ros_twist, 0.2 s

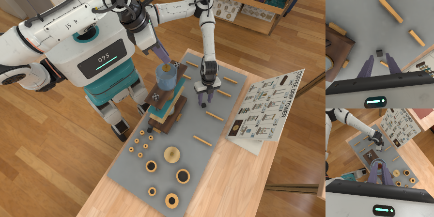R 356 152 514, 17 36 -92, 91 -42 0, 14. L 461 348 66, 19 -8 -98, 41 91 0, 46. Base. Camera 668 -91 970, -34 22 -91, 64 77 -5

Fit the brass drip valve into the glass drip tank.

right_twist: {linear: {x: -0.004, y: -0.002, z: -0.032}, angular: {x: 0.00, y: 0.00, z: 0.00}}
right_gripper: {position: 0.000}
left_twist: {linear: {x: 0.007, y: 0.000, z: -0.041}, angular: {x: 0.00, y: 0.00, z: 0.00}}
left_gripper: {position: 0.046}
cmd_vel: {linear: {x: 0.000, y: 0.000}, angular: {z: 0.00}}
